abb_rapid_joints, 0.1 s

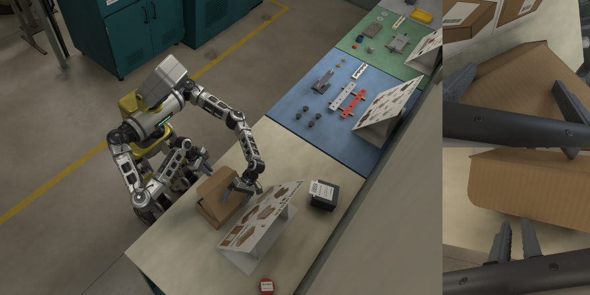R joints 80 25 -72 127 -125 96 73, 409 -11 158, 56 22 -80, 35 -94 -1, 15. L joints 81 11 -76 50 -69 70 -2, 581 -35 106, -1 -67 -74, -56 -61 56, 110. Torso joints 382. Base. Camera 877 -606 1444, -33 47 -82, 77 64 6
T_ROB_R: MoveAbsJ [80.3,25.3,-72.4,126.9,-125.3,96.4,72.6], vmax, fine, tool0;
T_ROB_R: g_MoveTo 15.3;
T_ROB_L: MoveAbsJ [81.4,11.3,-75.9,49.8,-69.3,70.0,-2.5], vmax, fine, tool0;
T_ROB_L: g_MoveTo 110.0;
Set_torso [382.1];
Set_base [0.0,0.0,0.0];

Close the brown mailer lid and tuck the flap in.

T_ROB_R: MoveAbsJ [78.1,27.3,-74.2,124.6,-128.7,92.7,69.8], vmax, fine, tool0;
T_ROB_R: g_MoveTo 16.0;
T_ROB_L: MoveAbsJ [81.3,11.2,-76.4,50.5,-69.7,70.2,-2.3], vmax, fine, tool0;
Set_base [-0.1,0.0,0.0];
